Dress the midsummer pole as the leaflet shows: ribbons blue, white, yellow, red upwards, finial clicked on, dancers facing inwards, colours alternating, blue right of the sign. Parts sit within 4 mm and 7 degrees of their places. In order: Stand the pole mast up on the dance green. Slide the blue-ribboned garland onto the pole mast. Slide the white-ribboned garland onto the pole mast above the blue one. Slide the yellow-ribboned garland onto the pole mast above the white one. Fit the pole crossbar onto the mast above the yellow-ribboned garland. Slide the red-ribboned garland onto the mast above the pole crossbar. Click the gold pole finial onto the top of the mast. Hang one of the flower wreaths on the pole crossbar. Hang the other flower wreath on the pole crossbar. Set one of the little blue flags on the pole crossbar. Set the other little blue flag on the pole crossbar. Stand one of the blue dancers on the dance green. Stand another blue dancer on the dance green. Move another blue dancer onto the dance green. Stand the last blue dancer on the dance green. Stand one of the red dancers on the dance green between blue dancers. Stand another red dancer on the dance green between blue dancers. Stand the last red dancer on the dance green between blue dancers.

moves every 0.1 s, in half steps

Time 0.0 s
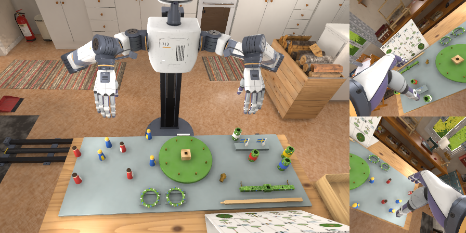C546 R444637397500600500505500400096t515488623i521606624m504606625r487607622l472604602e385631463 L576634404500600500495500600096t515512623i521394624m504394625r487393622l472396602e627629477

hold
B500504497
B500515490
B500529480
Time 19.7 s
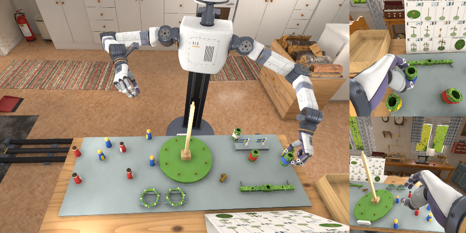C546 R461643423554574461481465408036t515521625i523572626m506573626r490540566l479539560e407640537 L640695376445582483470500595027t514476624i524433626m506435625r490460560l479460555e679655488

L435430505500510500500t502488498l500500498
L413424506500512500500r500499497l500499498
L399420507500514500500t502487497i499509497m500504498l500499498e484500465
L395418508500516500500t502486497m500505498
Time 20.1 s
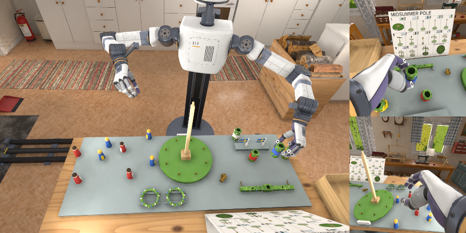C546 R461643423554574461481465408036t515521625i523572626m506573626r490540566l479539560e407640537 L621678377444582488479500598026t515476625i524434626m506436625r490459557l479459552e677654483

L395418508500514500500r499499499l500499499
L395420508500512500500l500499499
L393418508500510500500
L393420508502508500500r500499499
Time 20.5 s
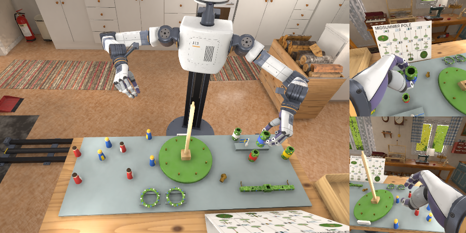C546 R461643423554575461481465408036t515521625i523572626m506573626r490540566l479539560e407640537 L599661379444582493487500599026t515476625i524434626m506436625r490458557l478458551e669656471

L393418508502506500500
L395420508500504500500
L393418510
L393420510500500498500
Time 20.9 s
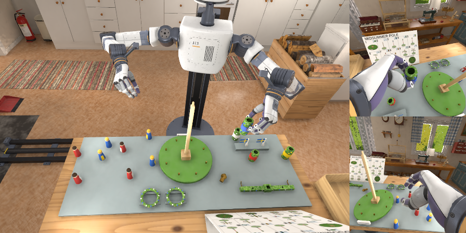C546 R461643423554575461481465408036t515521625i523572626m506573626r490540566l479539560e407640537 L577644381444582494489500599026t515476625i524434626m506436625r490458556l478458551e655654455

L393420508500496498500
L393420508500494500500
L393420510500492500500e406440439
L393420512500490500500e402434447
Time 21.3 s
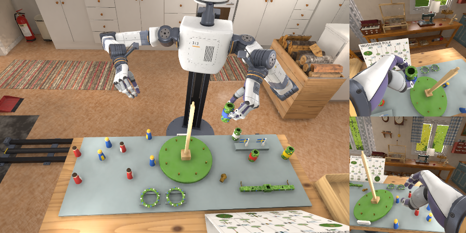C546 R461643423554575461481465408036t515521625i523572626m506573626r490540566l479539560e407640537 L554627383445583492484499599026t515476625i524434626m506436625r490458556l478458551e636644440

L393420512500488500500e399428457
L393422510500488500500
L395424508498486498500
L409438510500488500500
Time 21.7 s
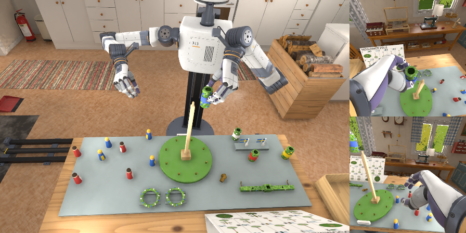C546 R461643423554575461481465408036t515521625i523572626m506573626r490540566l479539560e407640537 L532611385446583486475500597026t515476625i525434626m506436625r490458556l478458551e614628433

L427452509500490500500
L458482505
L482508501498496500500
L496514498
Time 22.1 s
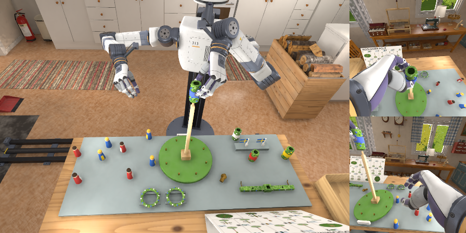C546 R461643423554574461481465408036t515521625i523572626m506573626r490540566l479539560e407640537 L523608386447583484471500596026t515476625i525434626m506436625r490458556l478458551e603622433

hold
Lt503485496
L500500502
L500502502
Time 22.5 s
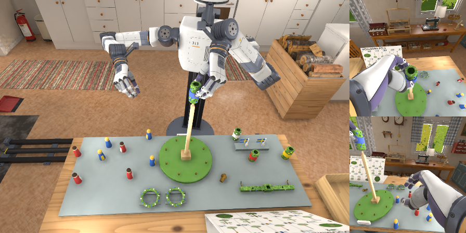C546 R461643423554574461481465408036t515521625i523572626m506573626r490540566l479539560e407640537 L523608386447583484471500596026t515475624i525433626m506436625r490458556l478458551e603623433

L500512502504502500500
L500524502506502498500
L500534502
L498544500
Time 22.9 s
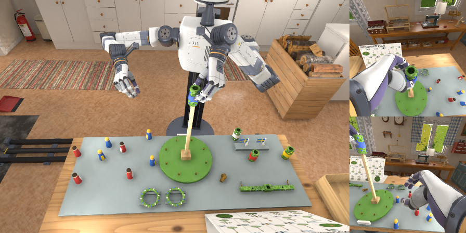C546 R461643423554574461481465408036t515521625i523572626m506573626r490540566l479539560e407640537 L523614387448584487472498596026t516475624i525433626m506436625r490458556l478458551e604625432

L500556500
L500572500e524546502
Re500500500 L500592500e526556504
L500610500e526566506
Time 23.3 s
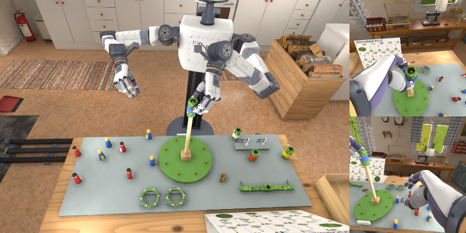C546 R461643423554574461481465408036t515521625i523572626m506573626r490540566l479539560e407639537 L523631387448584486471498596026t516475624i525433626m506436625r490458556l478458551e608635433

L500620500
L500618498
L500620500
L500618502e525564520
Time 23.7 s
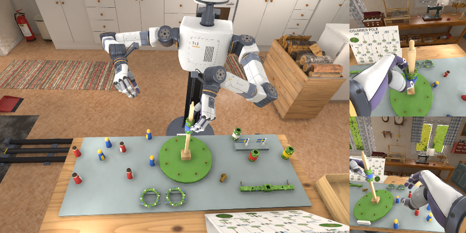C546 R461643423554574461481465408036t515521625i523572626m506573626r490540566l479539560e407640537 L523656387448584486472498596026t516475624i525433626m506436625r490458556l478458551e613651436

L500618502e523558522
L500618500e518558523
L500614500e514556525
L500610502e512552525
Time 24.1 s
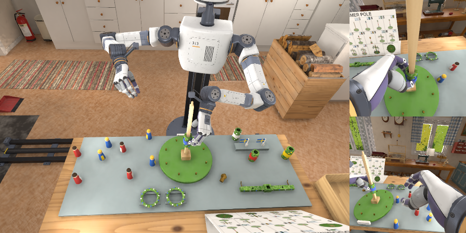C546 R461643423554574461481465408036t515521625i523572626m506573626r490540566l479539560e407640537 L523681387448584487472498596026t516475624i525433626m506436625r490458556l478458551e617663440

L500590502
L500566500t501486497
L500542500
L500528500
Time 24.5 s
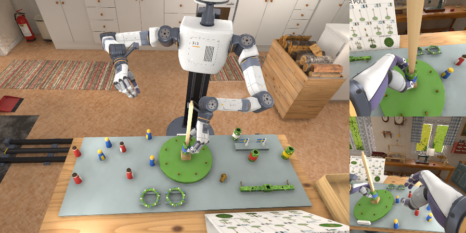C546 R461643423554574461481465408036t515521625i523572626m506573626r490540566l479539560e407640537 L523694387448584486471498596026t515475624i525433626m506436625r490458556l478458551e618671444

L500514500
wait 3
L500500500
L500500498
hold
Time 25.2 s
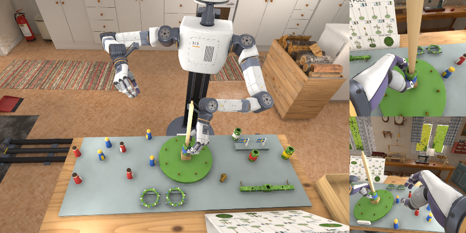C546 R461643423554574461481465408036t515521625i523572626m506573626r490540566l479539560e407640537 L523695387448584486472498596026t515475624i525433625m506436625r490458556l478458551e619671445

hold
hold
L502500498
hold
hold
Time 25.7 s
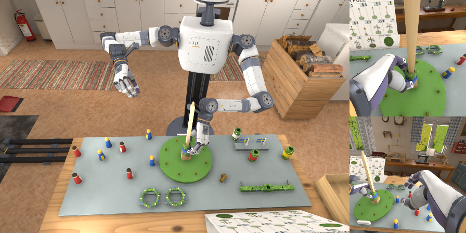C546 R461643423554574461481465408036t515521625i523572626m506573626r490540566l479539560e407640537 L523695386448584487472498596026t515475624i525433625m506436625r490458556l478458551e619671445

hold
hold
hold
Lt503486497i498509498
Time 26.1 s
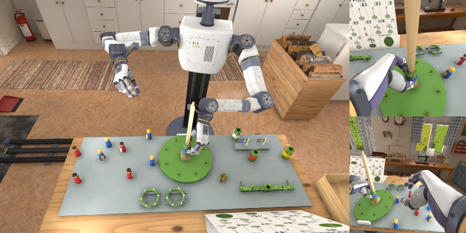C546 R461643423554574461481465408036t515521625i523572626m506573626r490540566l479539560e407640537 L523695386448584487471498596026t515475624i525433625m506436625r490458556l478458551e619671445

hold
Lt502492498i499505499m500503499
Lt499499500i500501500m500501500
Lt499502500i500498500m500498500
